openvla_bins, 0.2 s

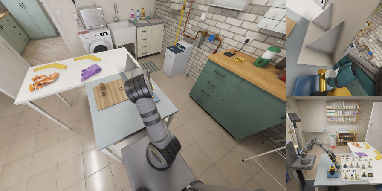R 21 -99 847, 2 67 74, 24 -73 65, 13, tips 12 21 105, 12 57 105, 5 36 62. Base. Head -26 50. Camera 694, 0 -64 -77

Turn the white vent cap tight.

129 129 128 128 167 171 0 129 139 124 130 117 124 128 128 125 128 128 128 128 128
